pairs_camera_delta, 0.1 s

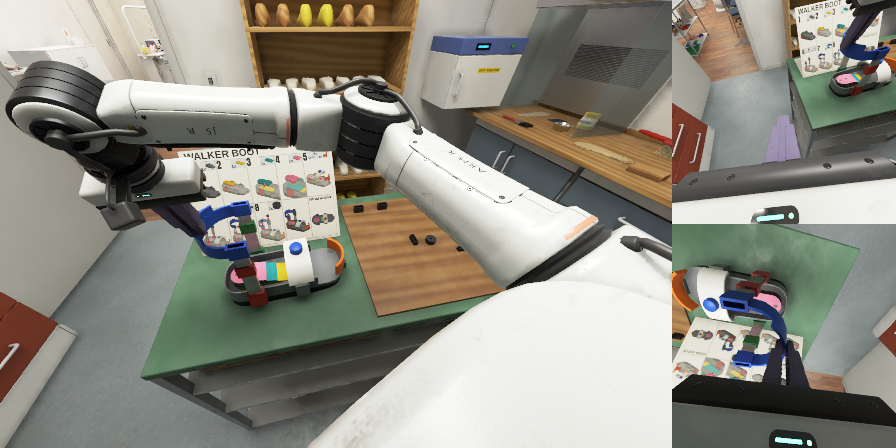R -275 9 440, -10 45 89, -96 17 -20, 7. L -481 179 198, -6 -3 100, 100 -6 6, 0. Base. Head -35 42. Camera 523, 0 -75 -67

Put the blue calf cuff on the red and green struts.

R: position x=+0 y=+5 z=+3 grip=-6 | base forward=+0 left=+0 turn_left=+0.0 | head pan=+0.2 tilt=+0.0
